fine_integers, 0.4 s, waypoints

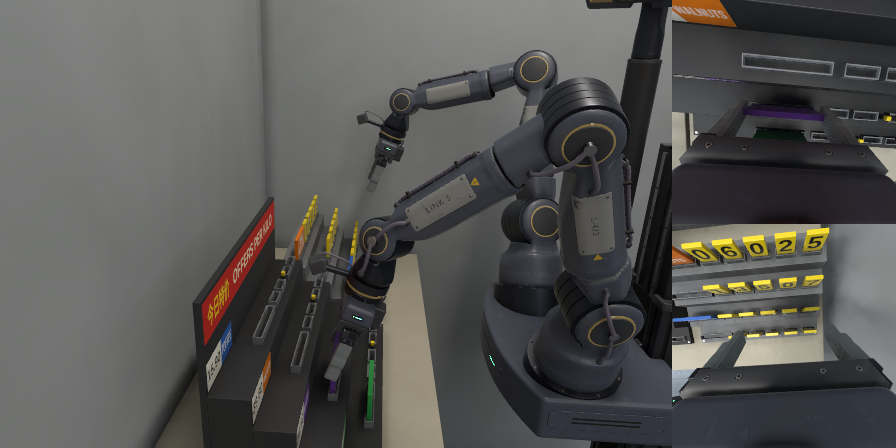R 433 -400 254, 34 0 -94, 0 -100 0, 110. L 477 224 118, 34 0 -94, 0 -100 0, 99. Base. Camera 421 1008 620, 7 -94 -33, -100 -8 2
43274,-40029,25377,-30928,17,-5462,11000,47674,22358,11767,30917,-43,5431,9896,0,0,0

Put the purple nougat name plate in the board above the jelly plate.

43277,-40012,25379,-30917,20,-5459,11000,47654,22409,11410,30930,-43,5406,11000,-12,-17,2
